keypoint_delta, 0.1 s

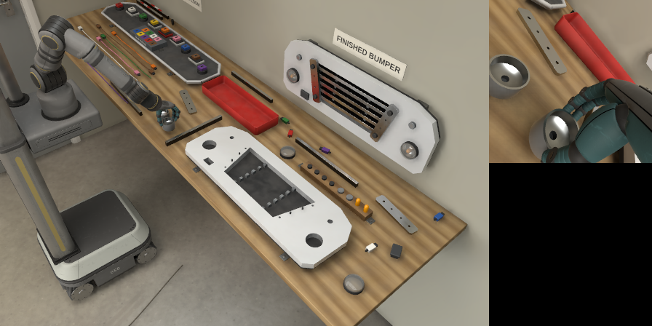R -303 1103 1357, 0 100 0, 78 0 63, 46, tips 13 8 105, 20 67 105, 5 66 105. Base. Camera 1162, 0 70 71, 100 0 0

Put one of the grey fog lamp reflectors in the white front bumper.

R521446484508501514492501487t501514499i499494499m500492498 B500500500
